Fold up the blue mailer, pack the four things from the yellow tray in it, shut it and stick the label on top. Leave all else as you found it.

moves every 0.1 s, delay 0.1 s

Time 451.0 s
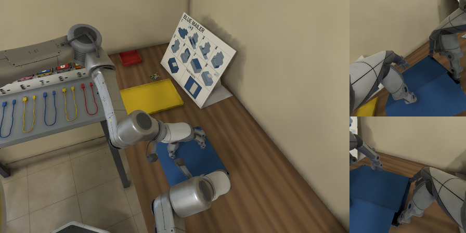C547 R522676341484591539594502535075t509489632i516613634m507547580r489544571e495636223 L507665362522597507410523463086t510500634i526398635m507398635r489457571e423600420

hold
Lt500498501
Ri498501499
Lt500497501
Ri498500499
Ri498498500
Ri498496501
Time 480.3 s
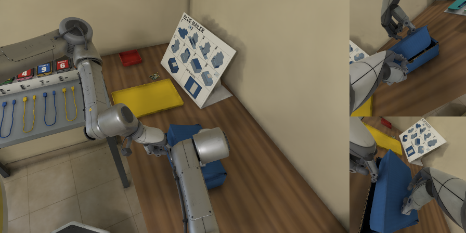C547 R519669360500600498515501599012t517531620i518572624m507547581r489544572e509610248 L477673361491600496407490465000t527415601i528391634m505456570r489459563e412597430

R494520497 L479473511500500498500i503482493
R493522496t498491506 L483469524i504479492e470475520
R496514497t499494503 L485472535i502494497e462472521
R497510497t499495501e498507498 L488476537i500503502e462475517
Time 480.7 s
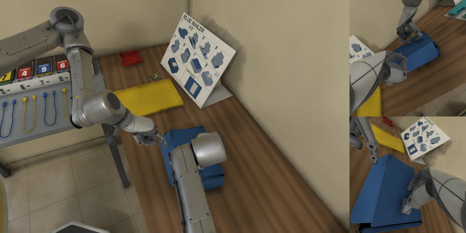C547 R518675360500600498515502599015t516529624i518572624m507547581r489544572e508614248 L470662368493600495407492465000t527415601i531376628m505456570r489459563e400587437

R497513497e498507499 L491481532i500505503
R498513498t499495501e497508500 L496487519
R498516498t499496501e497511500
R499514499e498508501 L501500500
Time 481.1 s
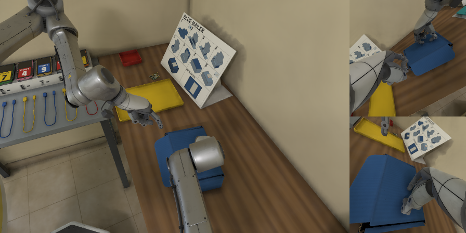C547 R517678360501600499515501599015t516528622i518572624m507547581r489544572e508616248 L467655379493600495407492465000t527415601i531381631m505456570r489459563e391582441

R500513498
Ri500501501
R499510498t500498502
R499504498i500502501 L500500500
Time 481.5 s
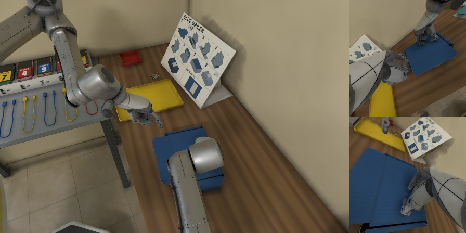C547 R517679360500600499515501599016t516527622i518571623m507547581r489544572e508616248 L467655379493600495407492465000t527415601i531381631m505456570r489459563e391582441

R499497498
R499489499t500499502i500502502
R499483499i499502502
R498486499t500500501i499500500
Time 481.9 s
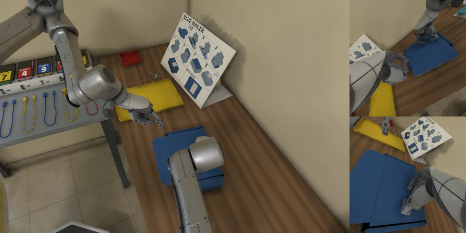C547 R517676360500600499515501599017t516527624i518573624m507547581r489544572e508614247 L467655380493600495407492465000t527415601i531381631m505456570r489459563e391582441

R498494499i500499499
Rt500501500
Rt500501499
hold
